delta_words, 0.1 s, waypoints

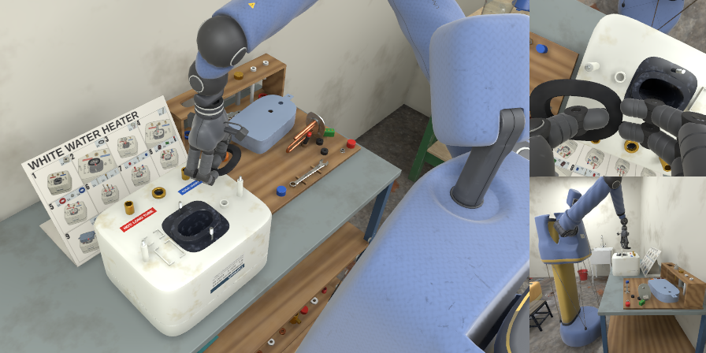R -72 815 841, 1 100 2, -40 2 -92, 12, tips 0 -22 159, 15 12 160, -15 12 160. Base. Camera 1113, 5 70 71, 100 -7 0

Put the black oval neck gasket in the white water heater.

R left 25 down 3 near 44 tipnear 1 cw 9 tipleft 1 close 12t500506497i500496498m500496498 B500500500
